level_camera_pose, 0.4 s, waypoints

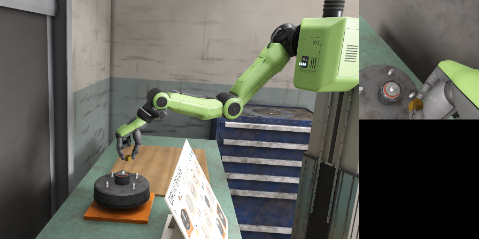R -153 393 1110, 2 100 1, -96 2 -28, 7, tips 15 31 124, 15 63 125, 7 45 63, -10 43 56. Base. Camera 1380, 1 22 97, 100 -6 0
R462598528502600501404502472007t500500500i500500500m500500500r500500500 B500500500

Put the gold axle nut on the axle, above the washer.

R460599514498600501409498458000t501517495i502484495
